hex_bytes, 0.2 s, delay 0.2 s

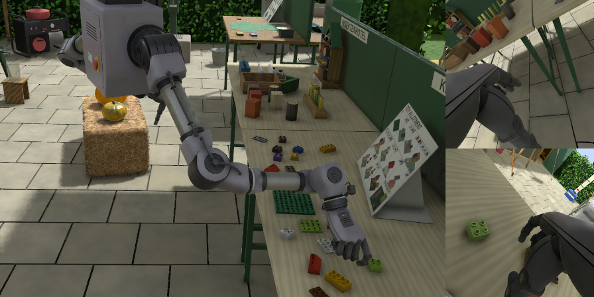R 363 775 1062, 0 100 -1, 45 -1 -89, 33, tips 15 13 112, 24 80 113, 5 43 74, -11 40 66, -27 38 59. L -216 793 2080, 0 100 0, -89 0 -46, 96, tips 15 12 123, 26 -105 124, 5 -106 125, -16 -106 122, -40 -102 103. Base. Camera 819, 2 40 91, 100 -4 0

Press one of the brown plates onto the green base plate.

800800800800800800A778008008008008008008008008008008008008008008008008008008008008000008008008008008008008008008008008008008008008007EB80A72A
